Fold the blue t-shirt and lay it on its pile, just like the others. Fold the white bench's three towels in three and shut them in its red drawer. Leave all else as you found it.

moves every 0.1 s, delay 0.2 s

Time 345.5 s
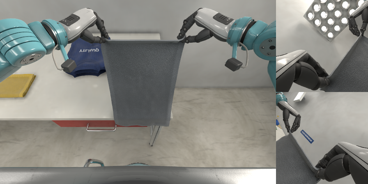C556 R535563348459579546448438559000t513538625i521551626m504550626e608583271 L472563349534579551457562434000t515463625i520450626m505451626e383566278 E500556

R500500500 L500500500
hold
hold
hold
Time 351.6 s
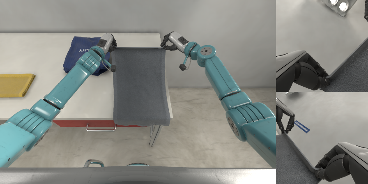C556 R532607395456571556456429556000t513538625i521551626m504550626e576590287 L469607395518571568481570431000t514463625i520450625m505451626e421594282 E500556

R500526500e495529499 L500526500e508530497
R500522500e498528499 L500523500e505528498
R500520500e499527499 L500521500e504528498
R500517500e501527499 L500517500e504527499
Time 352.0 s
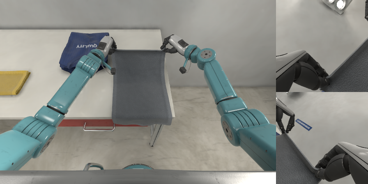C556 R532608393457571555456430556000t513538625i521551626m504550626e574591284 L469608393518571568481570431000t514463625i520450626m505451626e424596279 E500556

R500510500e502523500 L500510499e503523500
R501502500 L500502499501500499500e503513499
hold
hold
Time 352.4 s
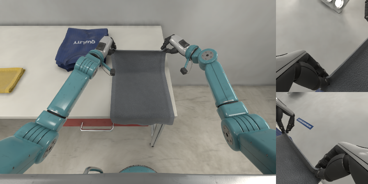C556 R532606390457571555456430556000t513538625i521551626m504550626e574594281 L469606390518571568481570431000t514463625i520450626m505451626e425598275 E500556

hold
hold
hold
L500500500
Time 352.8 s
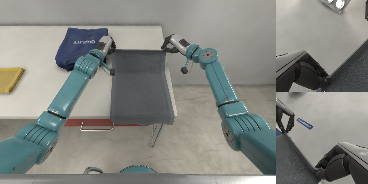C556 R532606390457571555456430556000t513538625i521551626m504550626e575594282 L469606390519570568482571432000t514463625i520450626m505451626e426599275 E500556

L500500501
R500501502 L500500502
R500501503500501500500 L500501503
R500500505 L500501505
R500500506 L500500506500499501500
R501500507 L500500507
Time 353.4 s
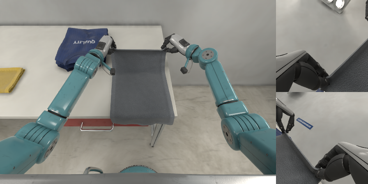C556 R532606391457571556456430556000t513538625i521551626m504550626e574594282 L469606391519571568482571432000t514463625i520450626m505451626e426599276 E500556

R501502507500501500500 L500501508500499500500
R500501509 L501501509
R500501511500502500500 L501501510500499500500
R501501512 L500501512
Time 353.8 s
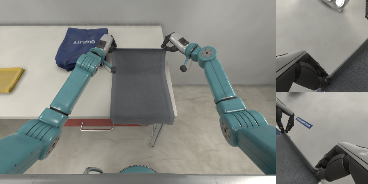C556 R532606394457571556457430556000t513538625i521551626m504550626e573592284 L469606394517571569482571432000t514463625i520450626m505451626e428598278 E500556

R501501512500501500500 L500501513500499500500
R501501512500501500500 L501501513500499500500
R501501512500502500500 L501501512
R501501512 L500500511500499500500
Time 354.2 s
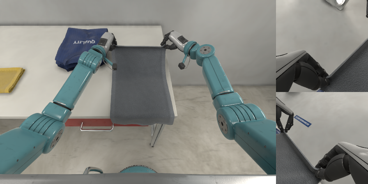C556 R532606398458571557458429557000t513538625i521551626m504550626e570589288 L469606399517571569483571431000t514463625i520450625m505451626e431595282 E500556

R501501510500501500500 L500501510
R501501509 L500501509500499500500
R500501508500501500500 L500501508
R500501506 L500501507500499500500
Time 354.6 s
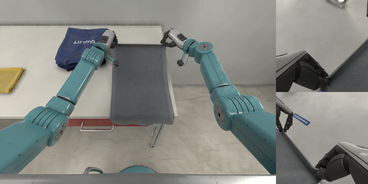C556 R533607404459571558459429558000t513538625i521551626m504550626e567583294 L469607404516571569484571431000t514463625i520450625m505451626e434592287 E500556

R500500505500501500500 L500500505
R501500504 L500499504
R500500504 L500500503
L500501502
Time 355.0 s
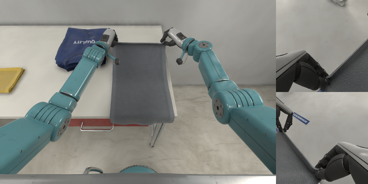C556 R533607406459571558460429558000t513538625i521551626m504550626e566581296 L469607406515571569485571431000t514463625i520450625m505451626e436590288 E500556

hold
hold
hold
hold
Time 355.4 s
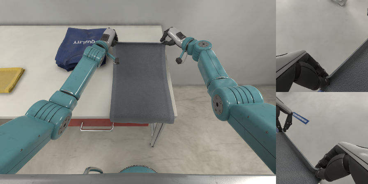C556 R532607407459571558460429558000t513538625i521551626m504550626e565579297 L469607407515571569485571431000t514463625i520450625m505451626e436589289 E500556

hold
hold
hold
hold
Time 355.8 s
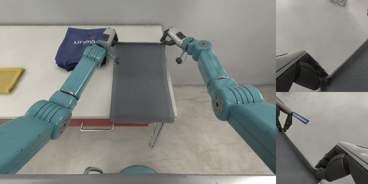C556 R532607407459571558460429558000t513538625i521551626m504550626e565579297 L469607407515571569485571431000t514463625i520450625m505451626e436589289 E500556

hold
hold
hold
hold
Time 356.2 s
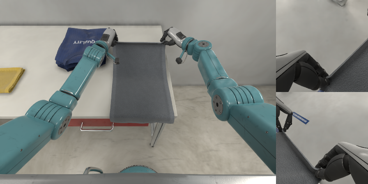C556 R533607407459571558460429558000t513538625i521551626m504550626e565580297 L469607407515571569485571431000t514463625i520450625m505451626e436589289 E500556

R500500501500501500500 L500500501
R500501502501502500500 L500500502500499500500
R500501503501503500500 L500501503
R501502504501503500500 L500501504
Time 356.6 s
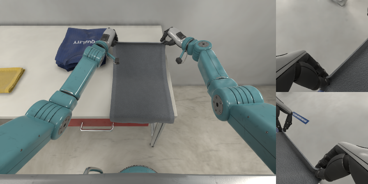C556 R533607407460570559461429558000t513538625i521551626m504550626e565580297 L469607408515571569485571431000t514463625i520450625m505451626e437589289 E500556

R501502505501504501500 L500501506500499500500
R500502506501505501500 L500502507
R499501507502505501500 L500503507499498500500
R500502507502506501500 L500502507
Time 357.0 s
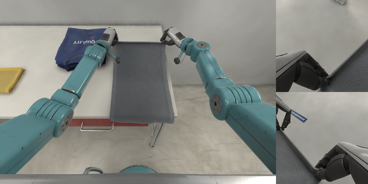C556 R533608409462569562464428559000t513538625i521551626m504550626e563579297 L469608410514571569486571431000t514463625i520450625m505451626e439587291 E500556

R500502506501505501500 L500501506500499500500
R499502505501504500500 L500501505
R500501504501503500500 L500501504
R500501502 L500501502500499501500
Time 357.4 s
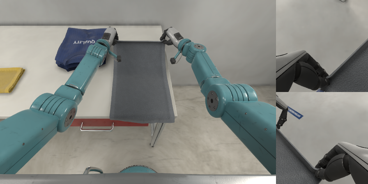C556 R533609412466567565469426560000t513538625i521551626m504550626e560578298 L469609412513571569487570430000t514463625i520450625m505451626e441585293 E500556

R500501501500501500500
L500500500500500500500
R500500500
hold
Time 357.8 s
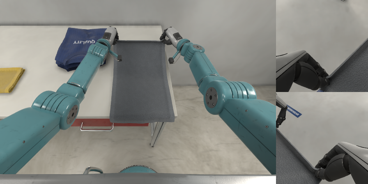C556 R533609413468567567471426560000t513538625i521551626m504550626e559576299 L469609413512571569487570430000t514463625i520450625m505451626e443584294 E500556

hold
hold
hold
hold
L499500500
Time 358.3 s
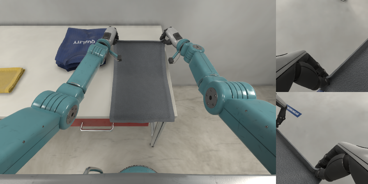C556 R533609413468567567471426560000t513538625i521551626m504550626e559577299 L469609413512571569487570430000t514463625i520450625m505451626e443584294 E500556

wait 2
R500500500
hold
R500499499 L500499499
R501498497500499500500 L500498497
R501497495500498500500 L500497495
R501496495500498500500 L500497494
